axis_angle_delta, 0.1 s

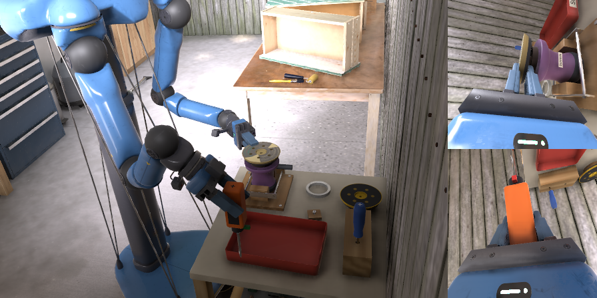R 631 -369 1094, 71 18 -69, -24 97 0, 46. L 432 69 953, 80 -60 0, 0 0 -100, 16. Base. Camera 1063 -1038 1720, -48 71 -51, 86 50 -11

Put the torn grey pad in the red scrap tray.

right position: -0.1 0.0 0.1; gripper: 3.6
left position: 0.4 -0.1 2.0; rotation: 0.33 0.94 0.00 0.7; gripper: 0.0
base: 0.0 0.0 0.0
